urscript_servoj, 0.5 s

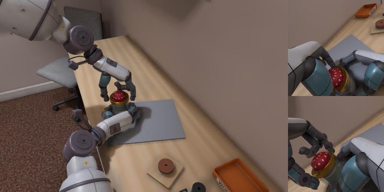R joints 84 -6 -73 92 -17 -61 139, 709 459 35, 33 89 -31, 94 -35 1, 61, tips 22 17 153, 30 98 155, 6 98 154. L joints 13 136 -9 106 -9 17 128, 711 464 88, 0 -2 -100, -92 40 0, 53, tips 21 -8 153, 21 -109 155, 9 -55 92. Torso joints 279. Camera 559 -123 570, 31 72 -63, 91 -42 -2
servoj([1.4582, -0.1049, -1.2784, 1.5972, -0.2919, -1.0567, 2.4266]) # right
rq_move(124) # right
set_thumb([0.022, 0.017, 0.153]) # right
set_index([0.030, 0.098, 0.155]) # right
set_middle([0.006, 0.098, 0.154]) # right
servoj([0.2219, 2.3676, -0.1554, 1.8586, -0.1582, 0.2946, 2.2352]) # left
rq_move(140) # left
set_thumb([0.021, -0.008, 0.153]) # left
set_index([0.021, -0.109, 0.155]) # left
set_middle([0.009, -0.055, 0.092]) # left
set_torso([0.279])

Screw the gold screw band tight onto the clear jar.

servoj([1.4580, -0.1050, -1.2801, 1.5938, -0.2940, -1.0559, 2.4265]) # right
rq_move(156) # right
set_thumb([0.020, 0.043, 0.149]) # right
set_index([0.029, 0.080, 0.152]) # right
set_middle([0.006, 0.088, 0.153]) # right
servoj([0.2210, 2.3661, -0.1553, 1.8609, -0.1593, 0.2909, 2.2299]) # left
rq_move(161) # left
set_thumb([0.021, -0.015, 0.153]) # left
set_index([0.021, -0.102, 0.155]) # left
set_middle([0.009, -0.054, 0.092]) # left
